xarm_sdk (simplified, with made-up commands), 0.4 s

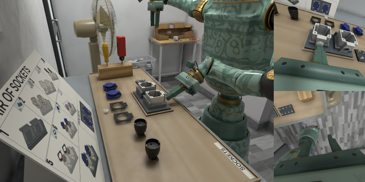R 346 -309 1121, 0 0 -100, 0 -100 0, 54. L 460 120 885, 86 -1 -51, 0 -100 1, 0. Base. Camera 779 697 1236, -27 -85 -44, -95 31 -2
right.set_servo_cartesian([346.0, -308.6, 1121.3, 180.0, 0.0, 0.1])
right.set_gripper_position(417)
left.set_servo_cartesian([459.8, 119.7, 885.4, 178.6, -59.2, 1.1])
left.set_gripper_position(0)
base.move(0.0, 0.0, 0.0)

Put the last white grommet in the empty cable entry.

right.set_servo_cartesian([346.9, -308.6, 1121.0, 180.0, 0.1, 0.0])
left.set_servo_cartesian([448.5, 120.6, 910.5, 180.1, -59.4, -0.5])
left.set_gripper_position(1)
base.move(0.4, 0.0, 0.0)
